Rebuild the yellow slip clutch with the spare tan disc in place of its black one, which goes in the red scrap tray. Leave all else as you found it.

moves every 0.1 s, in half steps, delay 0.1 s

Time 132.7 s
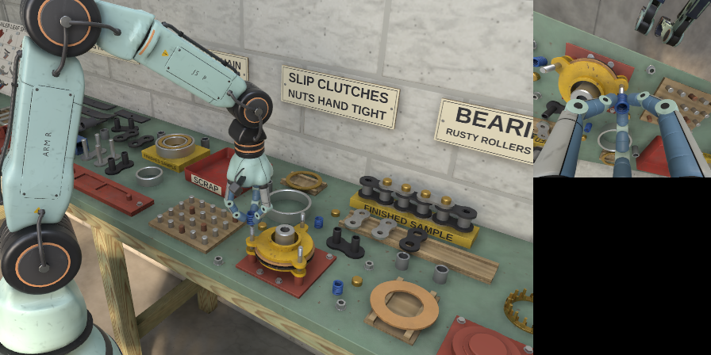C529 R492642464501600500432500573017t500484647i514508646m485509647e424535431

R489492601499510502500
R487498620500510500500
R486500624502510501500
R486502622502510501500t500508496i492495495m510493495
R488502624502510501500i491494495m511493494
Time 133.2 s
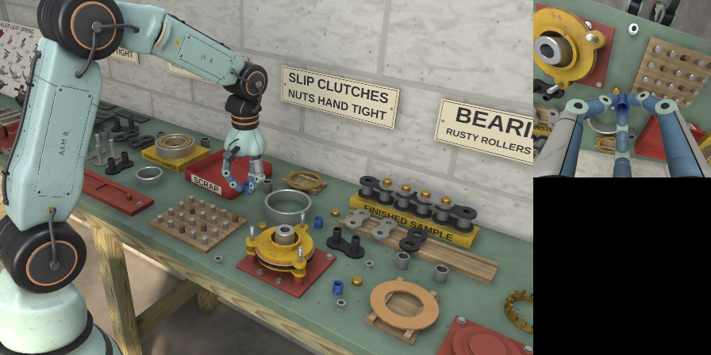C529 R489640491500600499438501579017t500484647i514508646m485509647e430539440

R487512620502512501500t500509496i490494495m511492494
R488532603503512499500
R492564577503512499500
R497596541502512501500i491494495
R500608515502510501500
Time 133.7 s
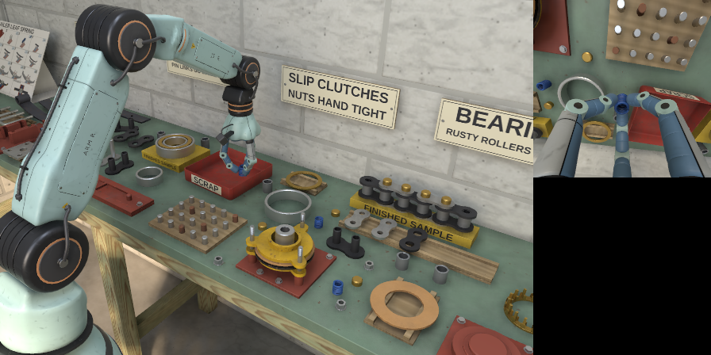C529 R486650521500600499448501585016t500484646i514508646m485509647e439552459

R501602503502506501500
R501574498
R501546498503502499500
R498524499t500508496i493495496m510494495
R500508500t500506497i494496497m508495496
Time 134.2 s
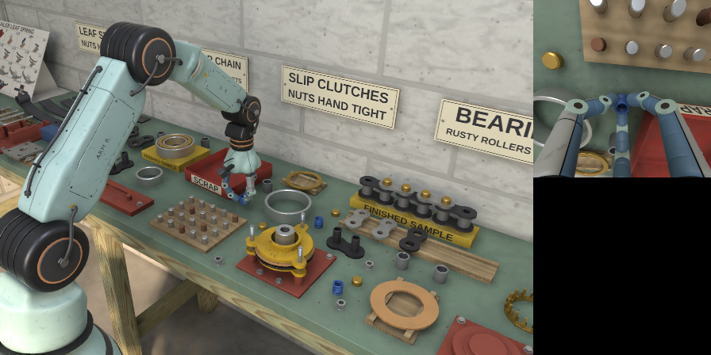C529 R486671522500600500452500588016t500484646i514508646m485509647e443558465

hold
Rm508494496
hold
Rt500503499i497498499m504497499
R500498500t500501500i499500500m500501500
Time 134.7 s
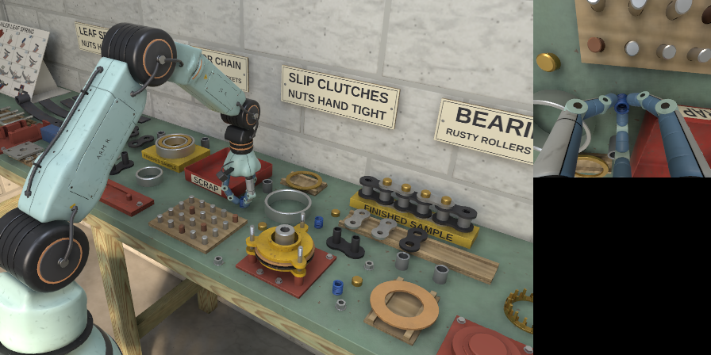C529 R486671522500600500452500588017t500484646i514508646m485509647e443558465

Rt500498500i502501500m498501500
Rt500496500i504502500m497502500
R500490500t500494499i505503499m495502499
R500474500t500495500i504502500
R500462500
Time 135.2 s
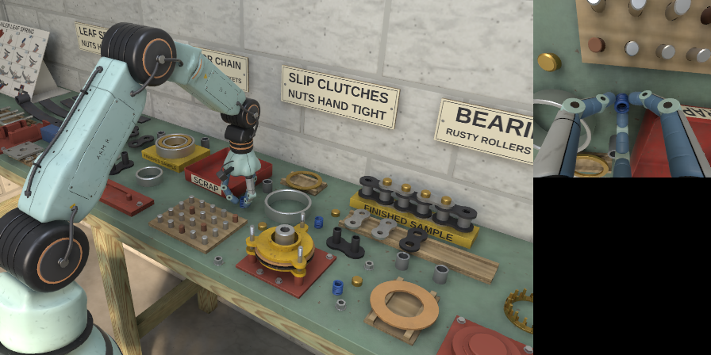C529 R486670522500600500452500588025t500480646i518510646m482511647e443557465

R500460500m499500500
R500468500
R500486500i500501500
hold
R500500500
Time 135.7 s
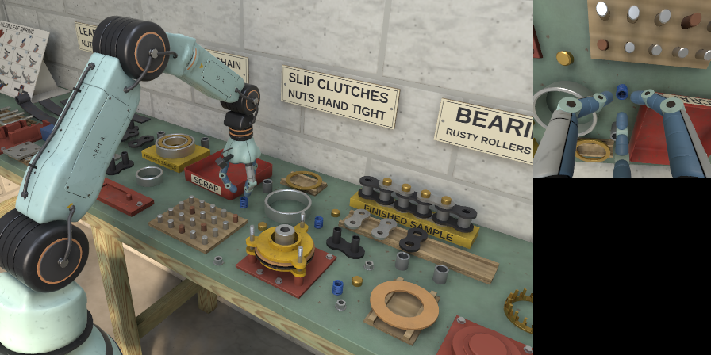C529 R486662522500600500452500588030t500477647i520511646m479512646e441554462

hold
R500492500500502500500t500488500i511506500m490506500
R500478500500508500500t500476500i521512500m479512500
R501452496500518500500t500477500i521512500m480512500
R502424492500530500500
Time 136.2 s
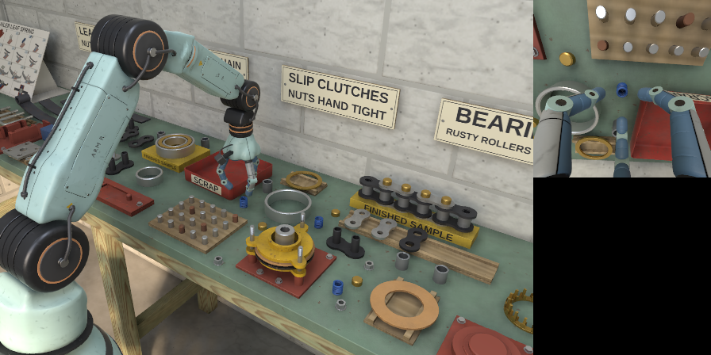C529 R486656522500600500458500591069t500456647i537521647m463521647e440552460

R511420472500540500500m494504500
R523436442500546500500
R533462416499546502500
R541482398499544502500
R543498390498542499500
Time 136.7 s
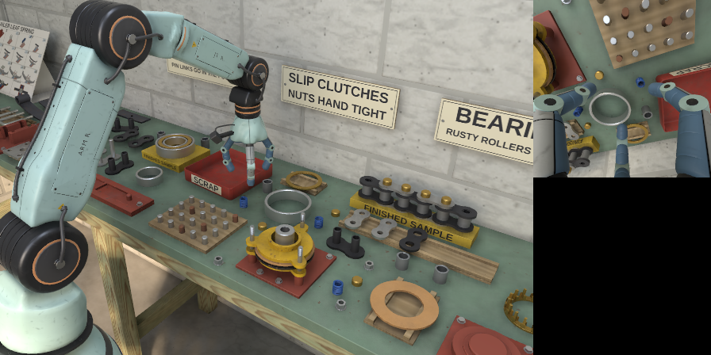C529 R492642508500600501494499600082t500451647i543525646m458525647e436545450

R546500389498542499500
R546500389500542500500
R544502388500544500500
R543500390498542499500
R541500398498540499500
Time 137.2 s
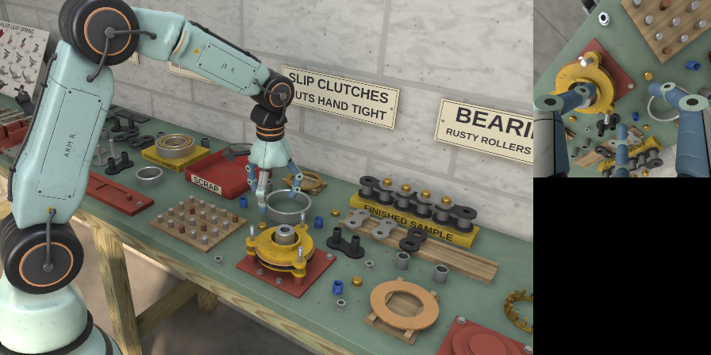C529 R504642477500600501534499594082t500451647i543525646m458525647e435541439

R534512419498536499500
R520530450498530499500
R510548474498520499500
R504556493498510499500
R500550500
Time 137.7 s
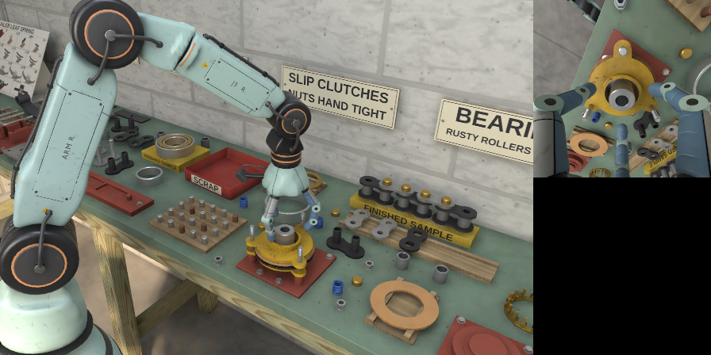C529 R511651461500600500559500581082t500451647i543525646m458525647e441542437

R499536502
R500518500
R500506500
hold
hold
R500502500t500505500i496497500m504497500
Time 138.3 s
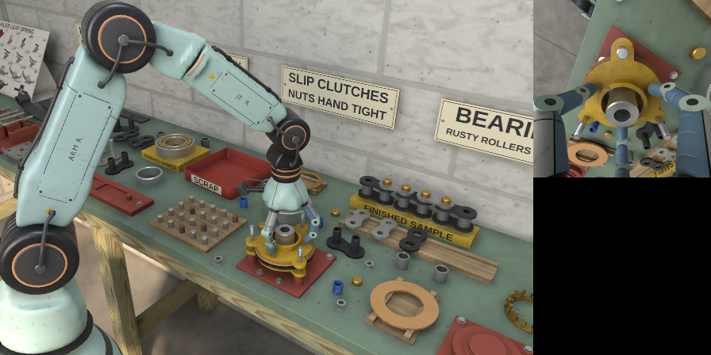C529 R511656461501600500559500581082t500451647i543525646m458525647e443543438

R501504498
Rt500505500i496497500m504498500
Rt500505500i496498500m505498500
Rt500505500i496498500m505498500
Rt500505500i496498500m504497500
